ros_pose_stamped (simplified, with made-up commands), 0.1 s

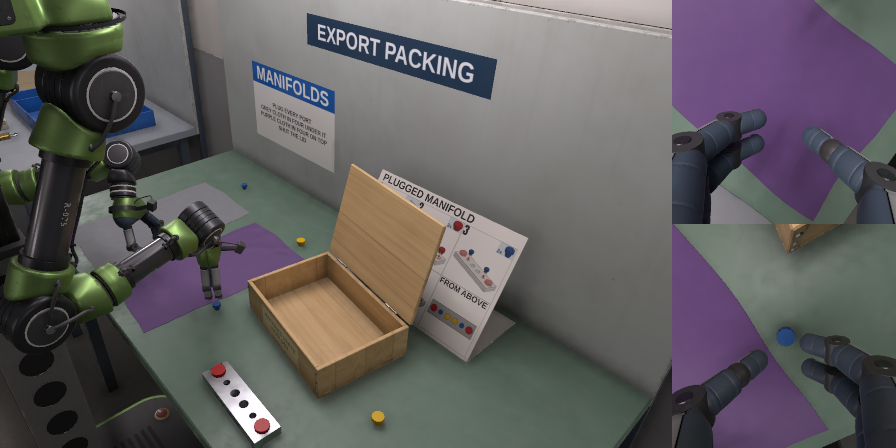R 270 -133 66, 0 -1 -100, -50 -86 1, 26, tips 0 -22 146, 12 21 146, -12 21 146. L 214 59 105, 24 -28 -93, -86 -50 -7, 30, tips 0 24 146, 12 -22 146, -12 -23 147. Base. Camera -162 -1053 871, 56 63 -54, 75 -66 1
right_pose: {position: {x: 0.2696, y: -0.1332, z: 0.0655}, orientation: {x: 0.965, y: -0.261, z: 0.000, w: 0.003}}
right_gripper: {position: 0.0259}
right_thumb: {thumb_x: 0.0000, thumb_y: -0.0219, thumb_z: 0.1456}
right_index: {index_x: 0.0115, index_y: 0.0211, index_z: 0.1461}
right_middle: {middle_x: -0.0115, middle_y: 0.0211, middle_z: 0.1463}
left_pose: {position: {x: 0.2141, y: 0.0595, z: 0.1054}, orientation: {x: 0.849, y: -0.494, z: 0.177, w: 0.061}}
left_gripper: {position: 0.0298}
left_thumb: {thumb_x: 0.0000, thumb_y: 0.0240, thumb_z: 0.1457}
left_index: {index_x: 0.0115, index_y: -0.0225, index_z: 0.1463}
left_middle: {middle_x: -0.0115, middle_y: -0.0232, middle_z: 0.1466}
base: {forward: 0.0000, left: 0.0000, turn_left: 0.000}

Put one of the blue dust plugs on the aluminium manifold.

right_pose: {position: {x: 0.2710, y: -0.1331, z: 0.0374}, orientation: {x: 0.965, y: -0.261, z: 0.000, w: 0.003}}
right_gripper: {position: 0.0255}
right_thumb: {thumb_x: 0.0000, thumb_y: -0.0221, thumb_z: 0.1456}
right_index: {index_x: 0.0115, index_y: 0.0204, index_z: 0.1458}
right_middle: {middle_x: -0.0115, middle_y: 0.0209, middle_z: 0.1461}
left_pose: {position: {x: 0.2142, y: 0.0596, z: 0.1054}, orientation: {x: 0.849, y: -0.495, z: 0.176, w: 0.061}}
left_gripper: {position: 0.0300}
left_thumb: {thumb_x: 0.0000, thumb_y: 0.0243, thumb_z: 0.1458}
left_index: {index_x: 0.0115, index_y: -0.0226, index_z: 0.1462}
left_middle: {middle_x: -0.0115, middle_y: -0.0233, middle_z: 0.1465}
base: {forward: 0.0001, left: 0.0000, turn_left: 0.000}
